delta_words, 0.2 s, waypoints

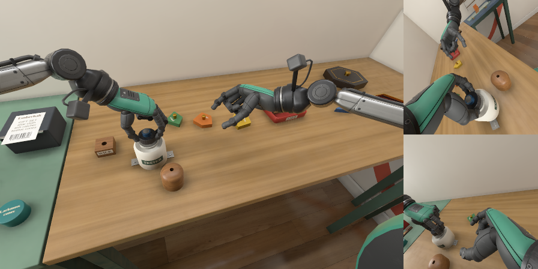R 62 312 368, -78 58 -26, -31 1 95, 39, tips 15 9 125, 15 84 126, 6 44 74, -10 40 66, -22 39 59. L -127 358 330, 1 100 0, -94 1 -33, 36, tips 16 -21 124, 24 -72 125, 7 -73 125, -10 -43 55, -22 -42 50. Base. Head -17 39. Camera 1282, 3 73 69, 100 -4 0

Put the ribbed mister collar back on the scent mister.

R away 1 tipaway 0 open 1t500499500i500500500m500500500r500500500l500500500 L left 2 down 1 away 2 cw 28 close 15t498487497i499506499m499509498r500500500l501501501 B500500500
